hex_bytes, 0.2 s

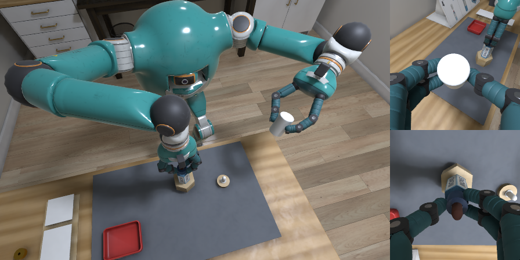R -46 524 219, 1 100 -1, 95 0 31, 19, tips 0 -18 145, 12 18 147, -12 18 147. L 202 400 282, -61 51 -60, -70 0 72, 25, tips 0 21 145, 12 -21 147, -12 -21 146. Base. Camera 1496, -1 84 55, 100 1 0

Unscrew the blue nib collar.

7F28098027E98052C4FB18008377E78007CC7F58007CA7F4800800800800800800EBA800800800800800800800800800800800800
